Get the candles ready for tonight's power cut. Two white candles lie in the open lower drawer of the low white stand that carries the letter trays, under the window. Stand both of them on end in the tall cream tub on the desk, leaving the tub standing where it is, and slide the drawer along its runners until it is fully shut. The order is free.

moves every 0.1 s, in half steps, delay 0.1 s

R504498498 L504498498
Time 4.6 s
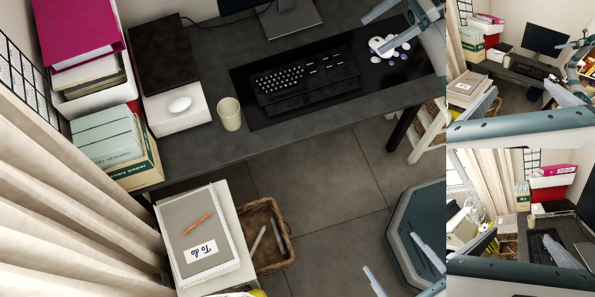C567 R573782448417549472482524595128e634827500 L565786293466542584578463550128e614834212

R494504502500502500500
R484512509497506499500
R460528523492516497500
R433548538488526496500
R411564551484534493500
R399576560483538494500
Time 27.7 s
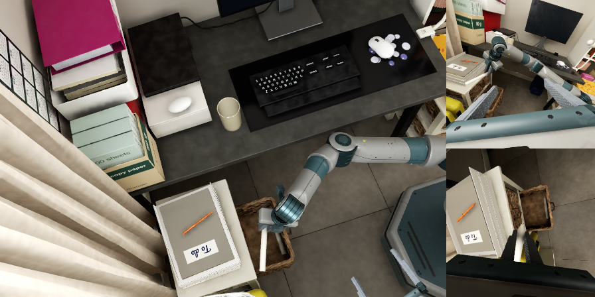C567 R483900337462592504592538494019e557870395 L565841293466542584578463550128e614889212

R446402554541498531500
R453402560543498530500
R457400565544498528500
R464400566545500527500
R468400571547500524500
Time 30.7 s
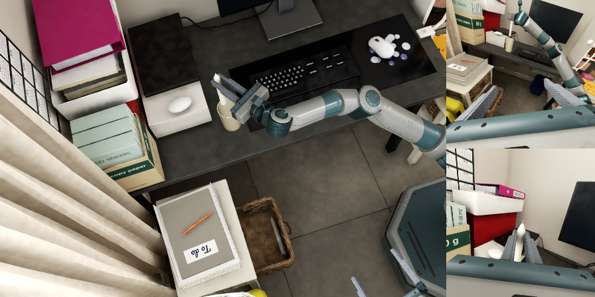C567 R454811439427507568568500573019e574841425 L565841293466542584578463550128e614889212

R504502500
R504510505
R505528507
R504548509e500516532
R505572507
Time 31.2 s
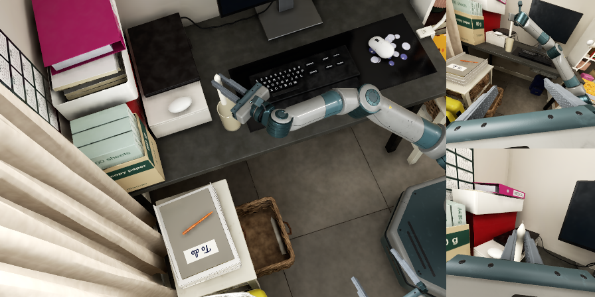C567 R454814440427507568568500573019e575842429 L565841293466542584578463550128e614889212

R504588505
R503598503
R503602501
R503602501
R502600499
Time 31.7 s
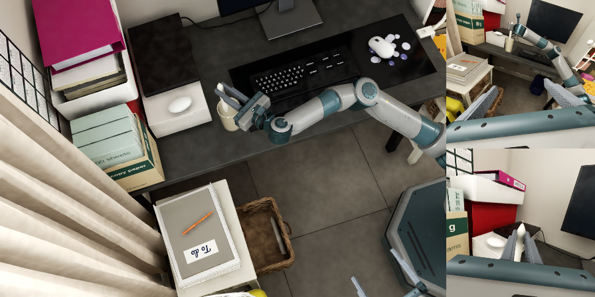C567 R454832441427507568568500573019e574849439 L565841293466542584578463550128e614889212

R502588499
R502574499
R504554498e495520509
R504538500
R502524499
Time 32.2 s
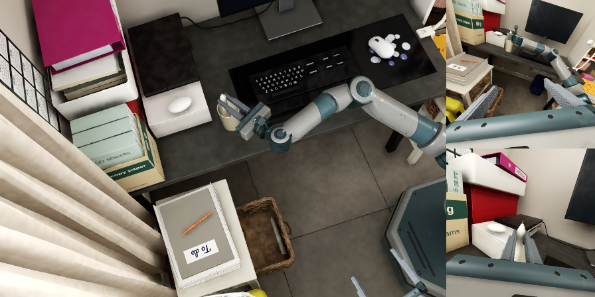C567 R454848441427507568568500573019e574855443 L565841293466542584578463550128e614889212

R502514499
hold
hold
hold
R500508500499500498513
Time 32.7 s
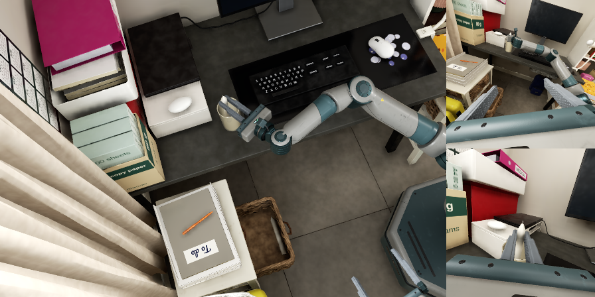C567 R455850441427506568568500573019e573856443 L565841293466542584578463550128e614889212

hold
hold
hold
R507492495
R513494490
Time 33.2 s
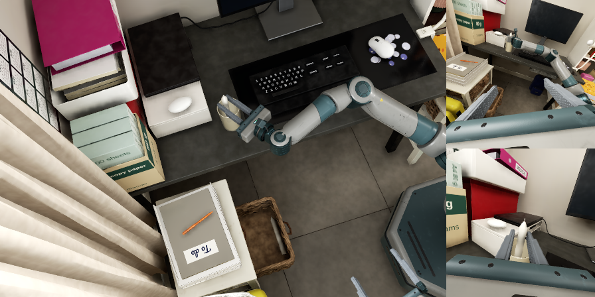C567 R454851441427507568568500573032e573856443 L565841293466542584578463550128e614889212

R526492479
R541486464
R560482445499498498506
R575484429498496494500
R581496413494492485510e517470500
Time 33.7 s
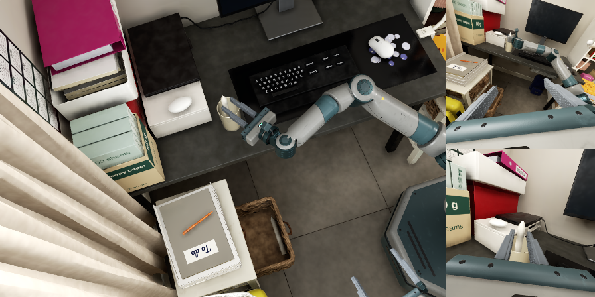C567 R461850434426508567567500574038e575853444 L565841293466542584578463550128e614889212

R580518405491486473500e513470495
R572540402488482464509e510476494
R559558407487480458500e503486492
R548572411486480456508e497496486
R539582415486480454500e491502482
